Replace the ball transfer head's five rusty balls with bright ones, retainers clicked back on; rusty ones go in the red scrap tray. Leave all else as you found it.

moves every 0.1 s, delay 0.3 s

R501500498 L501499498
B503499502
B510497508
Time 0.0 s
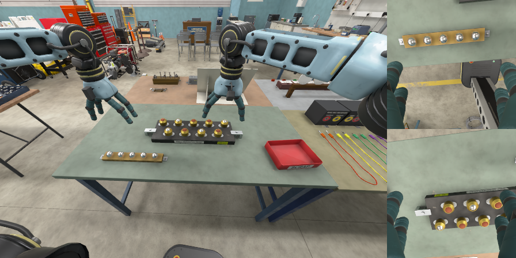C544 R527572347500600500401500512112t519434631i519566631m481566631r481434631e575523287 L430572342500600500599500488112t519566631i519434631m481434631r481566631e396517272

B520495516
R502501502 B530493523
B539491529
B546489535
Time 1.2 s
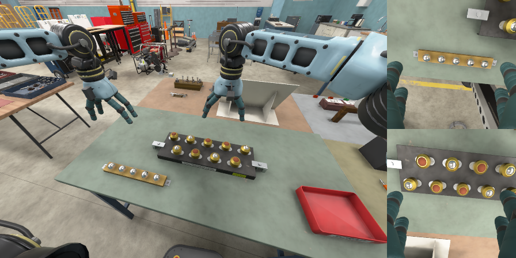C544 R527572347500600500401500512112t519434631i519566631m481566631r481434631e575523283 L430572341500600500599500488112t519566631i519434631m481434631r481566631e396517271

B512497509
hold
hold
hold
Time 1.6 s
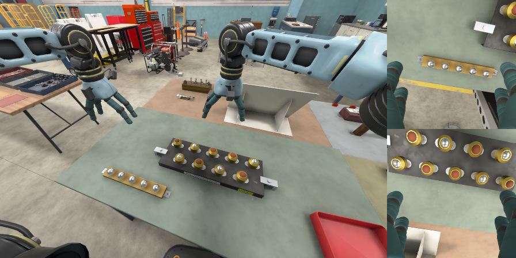C544 R527572346500600500401500512112t519434631i519566631m481566631r481434631e575523285 L430572341500600500599500488112t519566631i519434631m481434631r481566631e396517270

hold
hold
hold
hold
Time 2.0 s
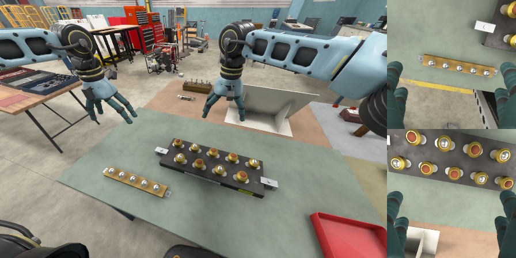C543 R527572347500600500401500512112t519434631i519566631m481566631r481434631e576523288 L430572342500600500599500488112t519566631i519434631m481434631r481566631e396518273

hold
hold
L499499498500498499500
L495498498501492497500
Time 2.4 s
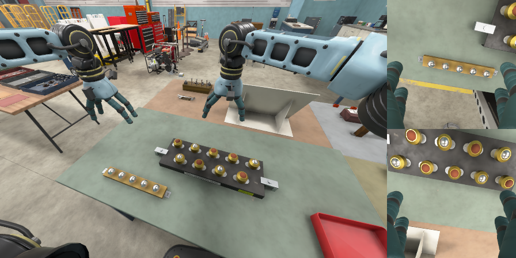C544 R527572347500600500401500512112t519434631i519566631m481566631r481434631e575523287 L430572341500600500599500488112t519566631i519434631m481434631r481566631e396517272

L488497497502484494500
L482495495502475490500e483510483
L478496492502466485500e478515477
L477498491500458479500e474523473
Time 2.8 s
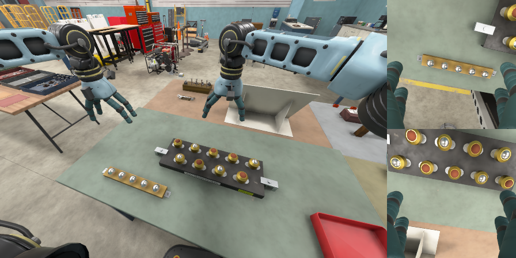C544 R527572347500600500401500512112t519434631i519566631m481566631r481434631e575523287 L429572341502600500600498493112t519566631i519434631m481434631r481566631e396518272

L480501491498452473500e471533471
L489505492493449467500e471543473
L501507494488449462500e474552479
L518508497481452457500e479561488
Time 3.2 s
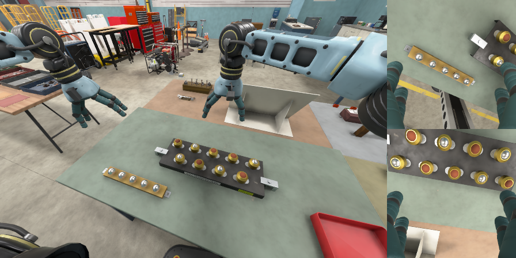C544 R527572347500600500401500512112t519434631i519566631m481566631r481434631e575523287 L422571340520598507592479533112t519566631i519434631m481434631r481566631e388523264

L536505502476457454500e485568500
L555498506471465453500e495570514
L570492509467474456500e506568529
L570507511462481470500e517564543
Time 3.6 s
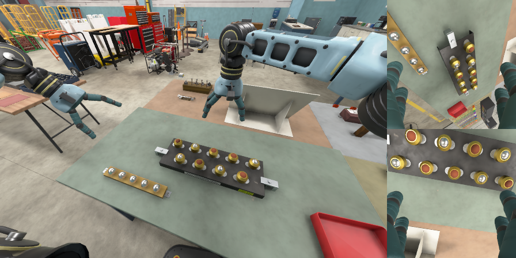C544 R527572347500600500401500512112t519434631i519566631m481566631r481434631e576523287 L424573339555582517541456580112t519566631i519434631m481434631r481566631e379540256

L562534515459487492500e529555556
L555557517460491514500e539539565
L552563518464492529500e547522568
L549555516471490539500e551506565
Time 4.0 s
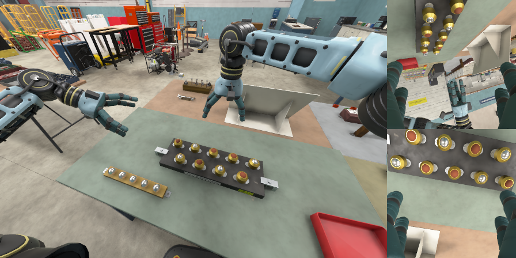C544 R527572347500600500401500512112t519434631i519566631m481566631r481434631e576523287 L445574343583555513496483598112t519566631i519434631m481434631r481566631e379563263

L542542515480488544500e553492560
L533527515489486546500e553484552
L523513516497485544500e549478542
L515503516503485540500e544476533
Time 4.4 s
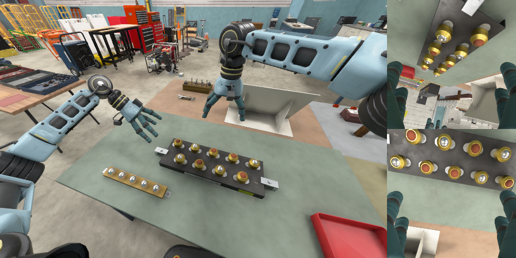C544 R527572347500600500401500512112t519434631i519566631m481566631r481434631e576523287 L462594348562578491485523596112t519566631i519434631m481434631r481566631e393573284

L509496515507486533500e536477524
L504493512508489525500e526480516
L501493508506492517500
hold
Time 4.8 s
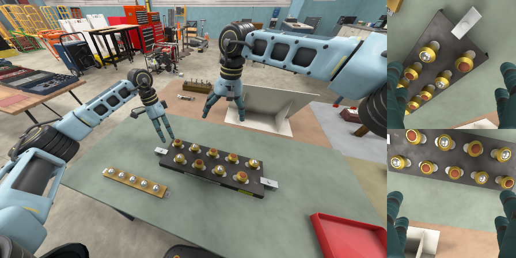C544 R527572347500600500401500512112t519434631i519566631m481566631r481434631e575523287 L469600354519598493460515590112t519566631i519434631m481434631r481566631e409567300

L500498500502498504500
L500499499
hold
hold
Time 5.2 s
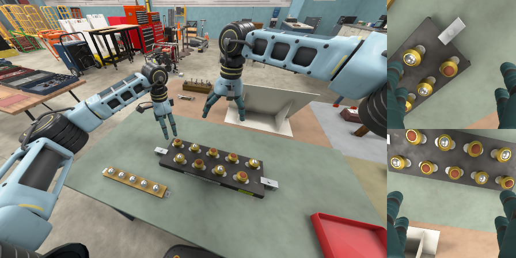C544 R527572347500600500401500512112t519434631i519566631m481566631r481434631e575523287 L469598357500600499451501587112t519566631i519434631m481434631r481566631e416561305

hold
hold
L501499498
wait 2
L500499498
hold
L500499498
hold
R502502497500499500500t500509500i500491500m500491500r500509500 L501500499t500490500i500510500m500510500r500490500
R505507493500497500500t500512500i500488500m500488500r500512500 L502502499t500488500i500512500m500512500r500488500
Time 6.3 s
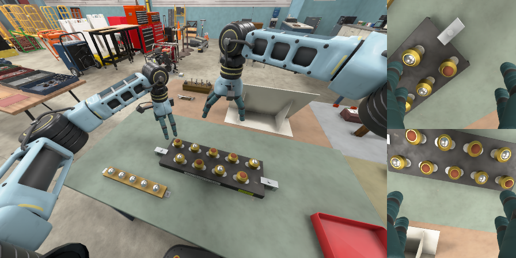C544 R527572347500600500401500512112t519434631i519566631m481566631r481434631e575523287 L469598357500600500450500587112t519566631i519434631m481434631r481566631e416561305

R510514487500494500500t500511500i500489500m500489500r500511500 L504504500t500489500i500511500m500511500r500489500
R516523480500490500500t500511499i500490499m500490499r500510499 L507508501t500489500i500511500m500511500r500489500
R521531474500487500500t500511500i500489500m500489500r500511500 L510511501t500489500i500511500m500511500r500489500
R525538469500485500500t500511500i500489500m500489500r500511500 L511513502t500489500i500511500m500511500r500489500
R526541466500483500500t500512500i500489500m500489500r500511500 L511514502t500489500i500511500m500511500r500489500
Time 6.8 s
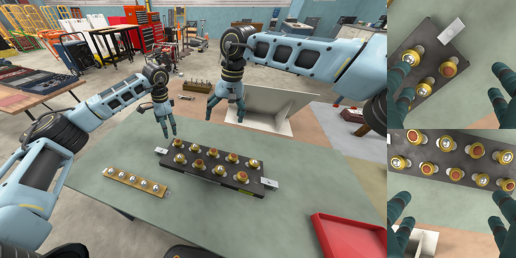C544 R528574345500600500400500509094t519445631i519555632m481555632r481445632e578523286 L470598357500600500450500587094t519555631i519445631m481445631r481555631e417561305

R527542465499483500500t500505500i500489500m500489500r500511500 L511515502t500496500i500511500m500511500r500489500
R526542465499482500500t500505500i500496500m500496500r500504500 L511515502t500496500i500504500m500504500r500496500
R526542465499483500500i500496500m500496500r500504500 L510515503t500496500i500504500m500504500r500496500
R526542466499483500500t500505499i500494499m500494499r500506499 L510515503t500495499i500506499m500506499r500494499
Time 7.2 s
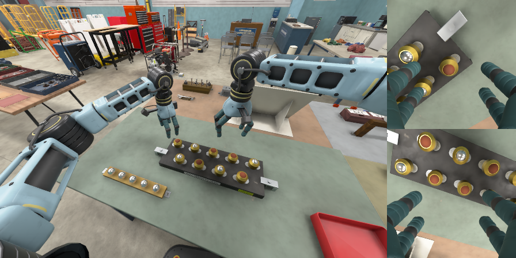C544 R536586336500600501400500493068t519459631i519543631m481543631r481457631e591526282 L473603358500600500450500587068t519541631i519457631m481457632r481543631e419563306

R525540467499483500500t500501500i500498500m500498500r500502500 L510514502t500498500i500502500m500502500r500498500
R522535471499485500500i500499500m500499500r500501500 L508513502i500501500m500501500r500499500
R517528476500488500500e517510487 L507510501
R512519483500492500500 L504507501
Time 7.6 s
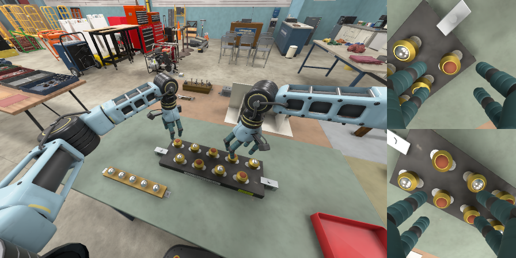C544 R545601325500600501404500472056t519465631i519536631m481536631r481464631e603531277 L476608360500600500450500587056t519536631i519464631m481464631r481536631e422565307

L502503500
hold
hold
hold
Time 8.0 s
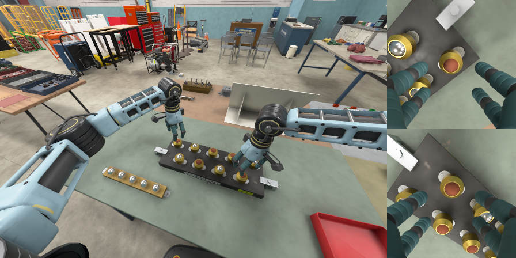C544 R551611317500600501409500458055t519464631i519535631m481535631r481465631e610535272 L479612361500600500450500587055t519535631i519465631m481465631r481535631e424566307

R500500499
hold
hold
L499499499
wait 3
